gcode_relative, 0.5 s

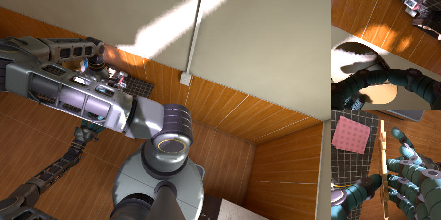R 552 -323 386, 3 40 -92, -24 89 38, 1, tips 0 -21 230, 37 9 233, 0 8 234, -37 8 234. L 597 -268 253, 6 -100 -3, 89 7 -45, 0, tips 0 18 207, 37 -145 221, 0 -8 210, -37 -145 221. Camera 1 -54 1362, 14 -34 -93, -92 -39 0

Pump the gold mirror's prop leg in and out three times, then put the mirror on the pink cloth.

T1 G91 G1 X-0.2 Y0.1 Z0.5 A0.0 B0.0 C0.0 S0.0
T2 G91 G1 X-32.4 Y51.1 Z47.2
